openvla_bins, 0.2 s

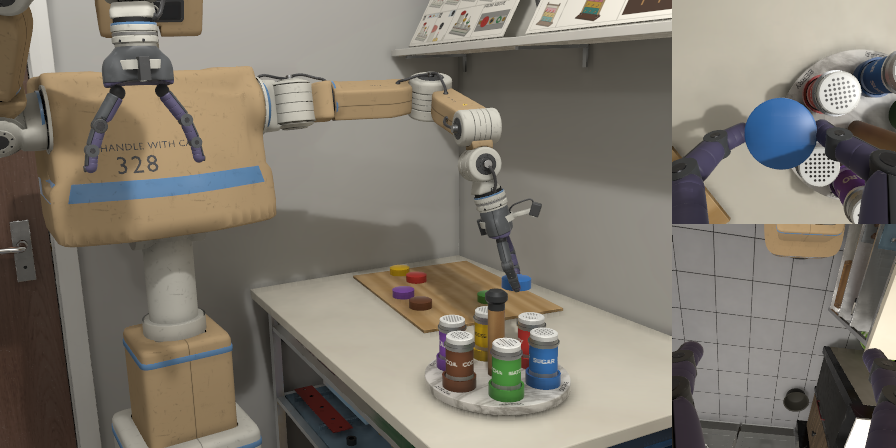R -260 -92 964, 4 98 21, 88 -13 46, 126, tips 0 -74 146, 0 74 147. L 348 108 1361, 32 94 12, -27 21 -94, 47, tips 0 30 145, 0 -34 146. Base. Camera 568, -4 -98 -21

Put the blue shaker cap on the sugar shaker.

128 128 128 128 128 128 255 128 128 128 128 128 128 130 128 90 130 143 132 66 128 128 128 128 128 128 128 128 128
